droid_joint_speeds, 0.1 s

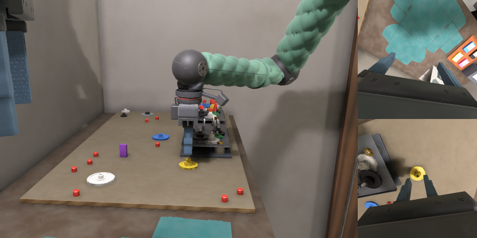R joints -25 47 3 134 43 -98 54, 403 -423 867, 0 0 -100, 42 91 0, 32. L joints 79 28 -85 102 80 -92 74, 739 -13 1094, 0 0 -100, 0 100 0, 110. Torso joints 835. Base. Camera 693 297 1153, -33 -91 -26, -94 34 0

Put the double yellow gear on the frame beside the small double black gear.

[0.01, -0.05, -0.11, -0.12, -0.11, 0.11, -0.04, 0.71, 0.00, 0.00, 0.00, 0.00, 0.00, 0.00, 0.00, 0.00, 0.000, 0.000, 0.000, 0.00]
